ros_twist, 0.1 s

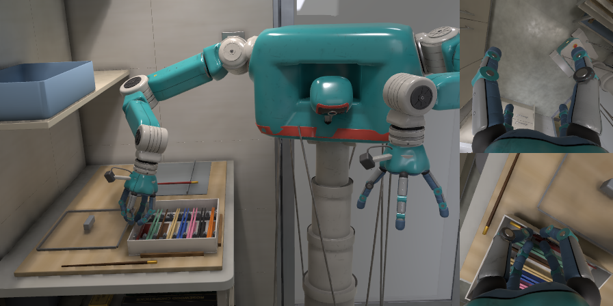R 405 -443 864, 23 -20 -95, -97 -10 -22, 20, tips 0 -16 123, 16 0 123, 0 17 123, -16 0 123. L 503 204 1011, 0 0 -100, 0 -100 0, 126, tips 0 73 123, 73 0 123, 0 -73 123, -73 0 123. Base. Camera 1394 208 1387, -89 -34 -29, -35 94 -4

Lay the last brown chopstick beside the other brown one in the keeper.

right_twist: {linear: {x: 0.162, y: -0.018, z: 0.001}, angular: {x: 0.30, y: 0.68, z: 1.47}}
right_gripper: {position: 0.020}
right_thumb: {thumb_x: 0.000, thumb_y: 0.000, thumb_z: 0.000}
right_index: {index_x: 0.000, index_y: 0.000, index_z: 0.000}
right_middle: {middle_x: 0.000, middle_y: 0.000, middle_z: 0.000}
right_ring: {ring_x: 0.000, ring_y: 0.000, ring_z: 0.000}
left_twist: {linear: {x: 0.000, y: 0.000, z: 0.000}, angular: {x: 0.00, y: 0.00, z: 0.00}}
left_gripper: {position: 0.126}
left_thumb: {thumb_x: 0.000, thumb_y: 0.000, thumb_z: 0.000}
left_index: {index_x: 0.000, index_y: 0.000, index_z: 0.000}
left_middle: {middle_x: 0.000, middle_y: 0.000, middle_z: 0.000}
left_ring: {ring_x: 0.000, ring_y: 0.000, ring_z: 0.000}
cmd_vel: {linear: {x: 0.000, y: 0.000}, angular: {z: 0.00}}
